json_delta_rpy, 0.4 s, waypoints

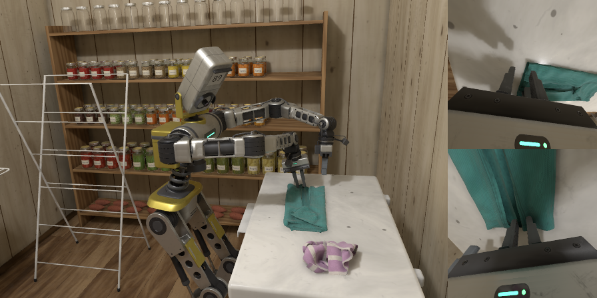R 458 153 877, 24 5 -97, -96 -17 -24, 18. L 548 213 922, -1 -18 -98, 16 -97 18, 31. Base. Camera 724 -1401 1535, -35 89 -30, 93 36 -4

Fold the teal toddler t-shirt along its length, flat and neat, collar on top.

{"right": {"position": {"x": 4.2, "y": 2.2, "z": 24.8}, "rotation": {"roll": -1.5, "pitch": -0.2, "yaw": 4.9}, "grip": 0.20}, "left": {"position": {"x": -0.3, "y": -0.1, "z": -0.3}}, "base": {"forward": 0.0, "left": 0.1, "turn_left": 0.0}}
